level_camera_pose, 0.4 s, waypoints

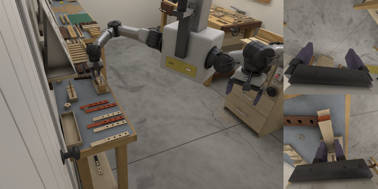R -292 728 1230, 0 100 -1, 91 0 42, 24. L 401 468 654, 0 100 0, -76 0 65, 94. Base. Camera 784, 1 59 81, 100 -2 0
R427682557500600499591500542024 L600617414500600500424500565094 B500500500

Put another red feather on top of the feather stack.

R427681557500600500591500541038
